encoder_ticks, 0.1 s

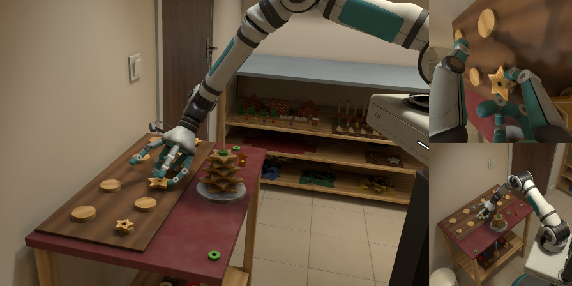R joints 35 63 82 -116 -46 -94, 669 -228 41, 48 45 -75, -85 0 -53, 78, tips 0 -93 146, 26 -11 150, -12 -17 93, -17 21 150, -86 -28 147. Torso joints 793. Base. Camera 684 790 566, -14 -91 -38, -99 14 4
2446,2770,2980,724,1525,981,78,0,-93,146,26,-11,150,-12,-17,93,-17,21,150,-86,-28,147,793,0,0,2048

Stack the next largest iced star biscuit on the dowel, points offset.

2445,2757,2987,719,1522,988,63,0,-93,146,16,-4,146,-12,-17,93,-9,13,146,-85,-28,147,793,0,0,2048
